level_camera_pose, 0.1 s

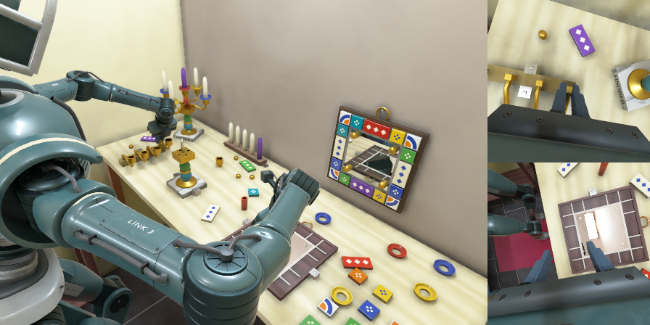R 54 556 559, -28 91 31, 74 0 67, 67. L -362 647 1217, -33 87 37, 74 -1 67, 11. Base. Camera 707, 1 53 85, 100 -1 0
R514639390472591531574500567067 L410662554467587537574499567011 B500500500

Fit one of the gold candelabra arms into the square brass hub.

L410652552469587538577499564000
